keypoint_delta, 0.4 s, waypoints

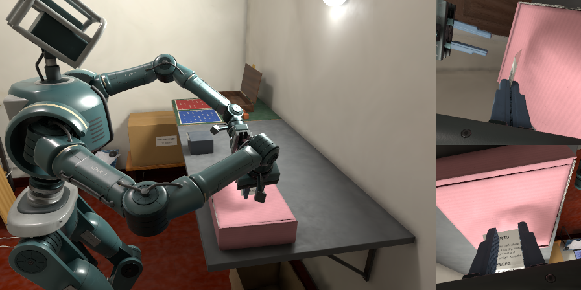R 98 502 809, -4 87 49, -98 6 -19, 27. L 91 483 957, 18 52 -83, -11 85 51, 0. Base. Camera 666, 0 40 92, 100 0 0

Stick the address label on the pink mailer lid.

R523507512484513478492505483 L510501484492508505491501498 B500500500
